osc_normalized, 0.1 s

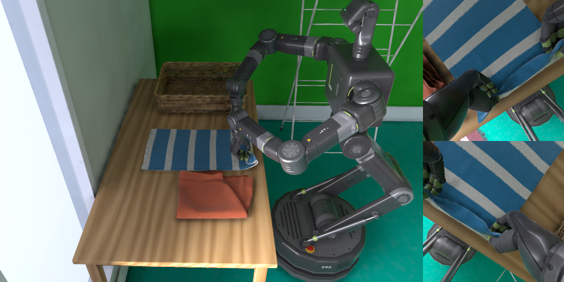R 424 -113 37, -69 9 -72, 73 8 -68, 1, tips 17 43 122, 21 60 125, 3 58 125, -13 54 122, -27 56 109. L 423 72 39, -69 -10 -72, -73 8 68, 2, tips 17 -40 123, 20 -59 125, 4 -56 125, -12 -53 121, -27 -55 110. Base. Camera 563 1306 1080, 2 -78 -62, -100 -2 0

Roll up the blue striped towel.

[0.012, 0.000, 0.003, 0.001, 0.050, 0.007, 1.00, 0.000, 0.000, 0.000, 0.000, 0.000, 0.000, 0.000, 0.000, 0.000, 0.000, 0.000, 0.000, 0.000, 0.000, 0.000, 0.012, 0.002, 0.003, 0.005, 0.049, -0.005, 1.00, 0.000, 0.000, 0.000, 0.000, 0.000, 0.000, 0.000, 0.000, 0.000, 0.000, 0.000, 0.000, 0.000, 0.000, 0.000, 0.000, 0.000, 0.000]
